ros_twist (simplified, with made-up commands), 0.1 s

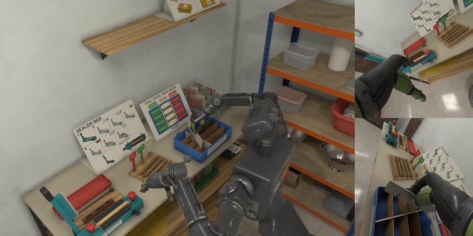R 509 -232 173, 8 10 -99, 59 80 13, 0, tips 15 41 124, 23 52 125, 7 53 125, -10 38 58, -22 41 52. L 308 359 344, 0 0 -100, -100 0 0, 96, tips 15 12 123, 21 -106 124, 4 -106 125, -13 -107 122, -28 -104 102. Base. Camera -273 989 1361, 48 -64 -60, -81 -58 -4

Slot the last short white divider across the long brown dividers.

right_twist: {linear: {x: -0.030, y: -0.196, z: -0.003}, angular: {x: 0.00, y: 0.00, z: 0.65}}
right_gripper: {position: 0.000}
right_thumb: {thumb_x: 0.000, thumb_y: 0.000, thumb_z: 0.000}
right_index: {index_x: 0.000, index_y: 0.000, index_z: 0.000}
right_middle: {middle_x: 0.000, middle_y: 0.000, middle_z: 0.000}
right_ring: {ring_x: 0.000, ring_y: 0.000, ring_z: 0.000}
right_little: {little_x: 0.000, little_y: 0.000, little_z: 0.000}
left_twist: {linear: {x: 0.000, y: 0.000, z: 0.000}, angular: {x: 0.00, y: 0.00, z: 0.00}}
left_gripper: {position: 0.096}
left_thumb: {thumb_x: 0.000, thumb_y: 0.000, thumb_z: 0.000}
left_index: {index_x: 0.000, index_y: 0.000, index_z: 0.000}
left_middle: {middle_x: 0.000, middle_y: 0.000, middle_z: 0.000}
left_ring: {ring_x: 0.000, ring_y: 0.000, ring_z: 0.000}
left_little: {little_x: 0.000, little_y: 0.000, little_z: 0.000}
cmd_vel: {linear: {x: 0.000, y: 0.000}, angular: {z: 0.00}}
